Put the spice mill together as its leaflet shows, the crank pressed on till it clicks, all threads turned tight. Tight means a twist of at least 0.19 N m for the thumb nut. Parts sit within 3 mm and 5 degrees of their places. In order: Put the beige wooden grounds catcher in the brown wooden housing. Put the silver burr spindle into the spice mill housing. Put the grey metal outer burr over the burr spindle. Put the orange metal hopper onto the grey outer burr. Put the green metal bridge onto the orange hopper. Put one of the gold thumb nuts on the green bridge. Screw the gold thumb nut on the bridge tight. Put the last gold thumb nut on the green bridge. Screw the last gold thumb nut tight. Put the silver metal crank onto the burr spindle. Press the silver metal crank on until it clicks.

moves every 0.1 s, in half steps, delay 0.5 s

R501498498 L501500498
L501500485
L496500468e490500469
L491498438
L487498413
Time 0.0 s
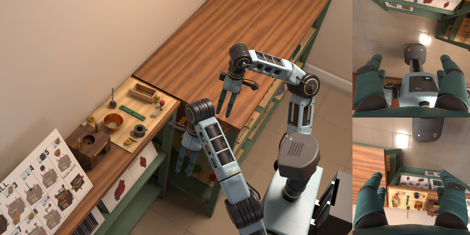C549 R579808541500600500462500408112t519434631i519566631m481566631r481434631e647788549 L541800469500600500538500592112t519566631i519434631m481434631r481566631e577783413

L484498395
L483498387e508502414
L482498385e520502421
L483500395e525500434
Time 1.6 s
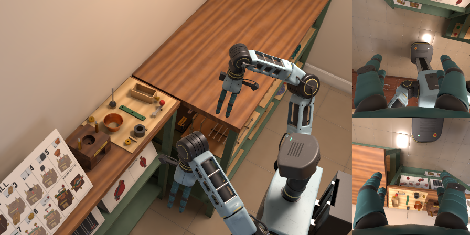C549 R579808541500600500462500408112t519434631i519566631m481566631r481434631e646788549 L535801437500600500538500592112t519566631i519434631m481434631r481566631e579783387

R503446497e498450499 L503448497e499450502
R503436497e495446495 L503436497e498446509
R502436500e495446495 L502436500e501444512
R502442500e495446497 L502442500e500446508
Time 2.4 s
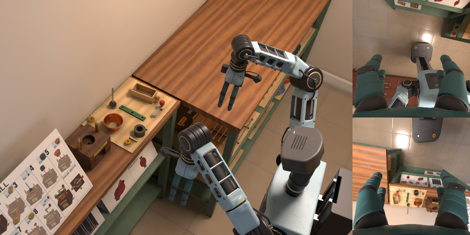C549 R579795541500600500462500408112t519434631i519566631m481566631r481434631e646776548 L536788437500600500538500592112t519566631i519434631m481434631r481566631e580772388

R502448500e498448500 L501448498e498448500
R502448500e500448500 L502448500e499448502
R502448500e500448500 L504448499e498448500
R503448497e500448500 L504448499e498448500
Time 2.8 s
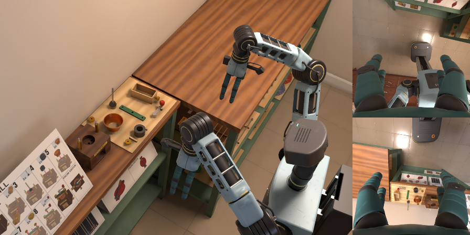C549 R579787541500600500462500408112t519434631i519566631m481566631r481434631e646770548 L535780437500600500538500592112t519566631i519434631m481434631r481566631e580765389

R503448497e500448500 L503448497e498448500
R501448498e500448500 L501448498e498450500
R502448500e498448500 L502448500e499448502
R502448500e498448500 L502448500e499448502
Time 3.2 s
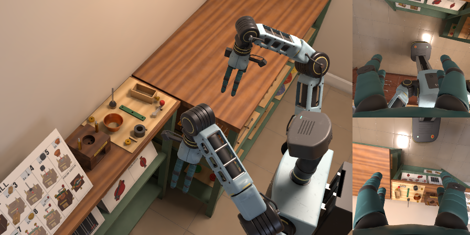C549 R579777541500600500462500408112t519434631i519566631m481566631r481434631e646758548 L535770437500600500538500592112t519566631i519434631m481434631r481566631e580754389

R502446500e498448500 L502448500e501448504
R502448500e498450500 L504448499e498450500
R503450497e498450500 L503450497e496450499
R503456497e501452504 L503456497e497452497
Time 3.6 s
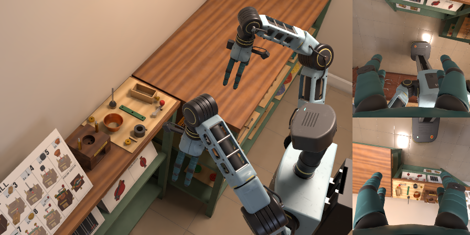C549 R579768541500600500462500408112t519434631i519566631m481566631r481434631e646749548 L535761437500600500538500592112t519566631i519434631m481434631r481566631e579745388

R503464497e503456505 L501466498e499454494
R502478500e501470504 L502478500e499468496
hold
R502496500
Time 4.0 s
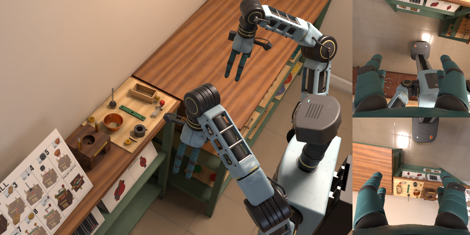C549 R579759541500600500462500408112t519434631i519566631m481566631r481434631e646740548 L536752437500600500538500593112t519566631i519434631m481434631r481566631e579736388

hold
hold
hold
L503498497
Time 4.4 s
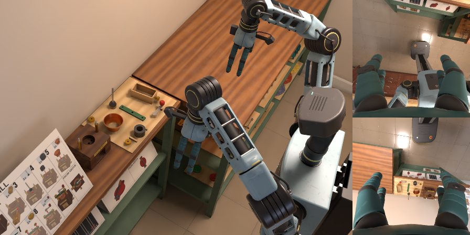C549 R579755541500600500462500408112t519434631i519566631m481566631r481434631e647735549 L535747437500600500538500592112t519566631i519434631m481434631r481566631e580730387

R504500499499498502500
R502502500493494506500
R499506502484486512500e517508512
R497512503474476519500e529512518
R495514503464468529500e543518524
R490514502455462542500e554528534
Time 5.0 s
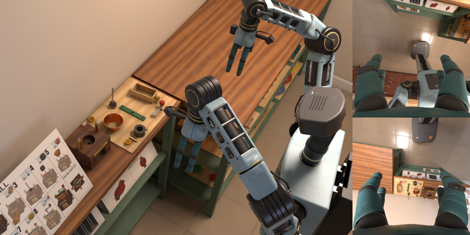C549 R579755541500600500462500408112t519434631i519566631m481566631r481434631e647735549 L535747437500600500538500592112t519566631i519434631m481434631r481566631e580730387

R484510500448458558500e564540542
R477502499442456574500e569554547
R471490499438458589500e573570552
R466476504435464604500e571586555
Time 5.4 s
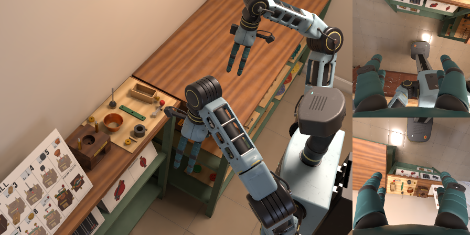C549 R578757541491599486474484405112t519434631i519566631m481566631r481434631e651737552 L535747437500600500538500592112t519566631i519434631m481434631r481566631e580730387

R460464514432478618500e566602558
R453458528431498622500e556618558
R445462544430520618500e539632558
R434484557431540603500e518644555
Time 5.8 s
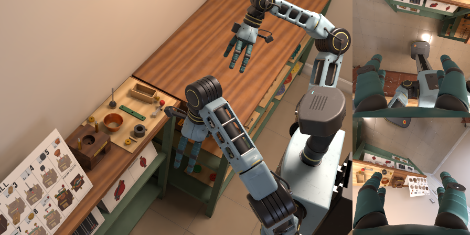C549 R573757540463578449513450414112t519434631i519566631m481566631r481434631e663745559 L536747437500600500538500592112t519566631i519434631m481434631r481566631e579730387

R418526553434556576500e496654550
R394598528438562534500
R370692482443554479500
R370774433449538428500
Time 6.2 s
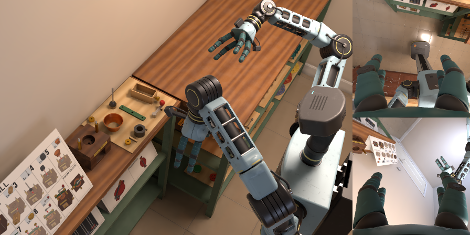C549 R564749544433513427557446438112t519434631i519566631m481566631r481434631e673764569 L536747438500600500538500592112t519566631i519434631m481434631r481566631e579730387

R396796410459526399500e422616509
R431750422476522395500e426582502
R464684453500518401500e430544501
R490628484523512408500e431512503
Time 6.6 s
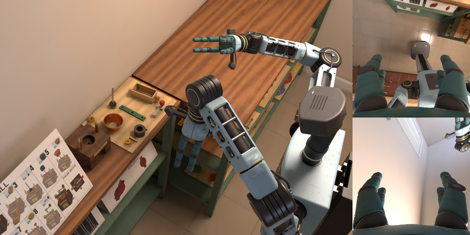C549 R547761552416468457553440441112t519434631i519566631m481566631r481434631e669790577 L536747438500600500538500592112t519566631i519434631m481434631r481566631e579730387

R512594505538504412500e433492504
R534578512545494415500e439480505
R555564513548484418500e443474504
R573550511546476421500e451470504
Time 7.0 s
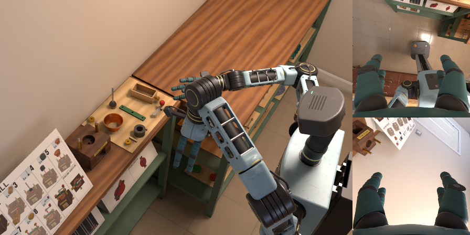C549 R531807540405514473501414450112t519434631i519566631m481566631r481434631e656808578 L535747437500600500538500592112t519566631i519434631m481434631r481566631e580730387

R586536514543472424500e453466501
R594526524538472427500e463464501
R601518533532474428500e476462502
R601510541525480434500e486466501
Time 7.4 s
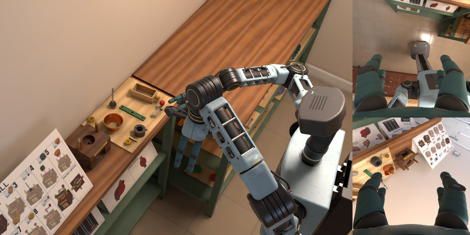C549 R535823542425564482464438431112t519434631i519566631m481566631r481434631e646805579 L535747438500600500538500592112t519566631i519434631m481434631r481566631e580730387

R595504543520484439500e492466502
R584500539514488449500e496472501
R567496531510492458500e499478502
R549494523507496471500e498486500
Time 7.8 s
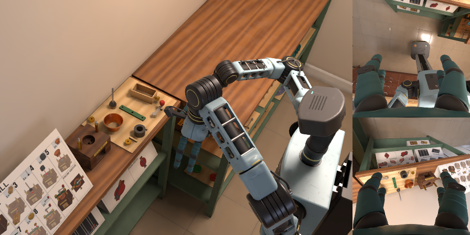C549 R552830546462592491458474413112t519434631i519566631m481566631r481434631e641799580 L535747437500600500538500592112t519566631i519434631m481434631r481566631e580730387

R528496512504498483500e494494499
R512498505e496498499
hold
hold
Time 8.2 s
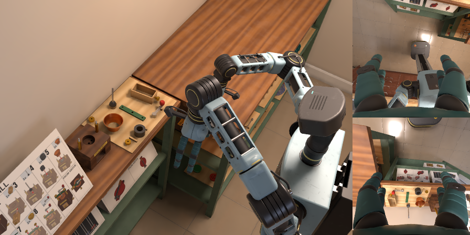C549 R567830553493600498461495408112t519434631i519566631m481566631r481434631e641793580 L535747437500600500538500592112t519566631i519434631m481434631r481566631e580730387

hold
hold
hold
R501498498
